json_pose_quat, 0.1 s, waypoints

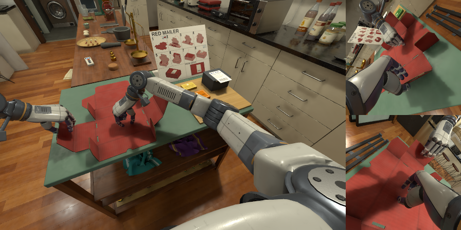R 590 -9 798, 1 0 -100, 0 100 0, 14, tips 15 27 125, 15 68 125, 7 43 74, -9 40 66, -21 39 60. L 606 211 848, 18 1 -98, -9 100 0, 17, tips 14 -20 125, 21 -53 126, 4 -51 125, -12 -51 121, -28 -53 109. Base. Camera 121 -32 1288, 63 -28 -72, -40 -91 0
{"right": {"position": [0.590, -0.009, 0.798], "rotation": [0.005, 0.001, 1.000, 0.000], "gripper": 0.014, "thumb": [0.015, 0.027, 0.125], "index": [0.015, 0.068, 0.125], "middle": [0.007, 0.043, 0.074], "ring": [-0.009, 0.040, 0.066], "little": [-0.021, 0.039, 0.060]}, "left": {"position": [0.606, 0.211, 0.848], "rotation": [0.089, -0.046, 0.995, 0.003], "gripper": 0.017, "thumb": [0.014, -0.020, 0.125], "index": [0.021, -0.053, 0.126], "middle": [0.004, -0.051, 0.125], "ring": [-0.012, -0.051, 0.121], "little": [-0.028, -0.053, 0.109]}, "base": [0.000, 0.000, 0.000]}

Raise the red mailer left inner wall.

{"right": {"position": [0.590, -0.011, 0.787], "rotation": [0.001, 0.002, 1.000, 0.000], "gripper": 0.018, "thumb": [0.015, 0.025, 0.125], "index": [0.014, 0.071, 0.126], "middle": [0.006, 0.043, 0.074], "little": [-0.021, 0.039, 0.059]}, "left": {"position": [0.607, 0.201, 0.871], "rotation": [0.088, -0.046, 0.995, -0.003], "gripper": 0.000, "thumb": [0.017, -0.053, 0.115], "index": [0.020, -0.041, 0.120], "middle": [0.005, -0.045, 0.122], "ring": [-0.012, -0.048, 0.121], "little": [-0.028, -0.050, 0.109]}}
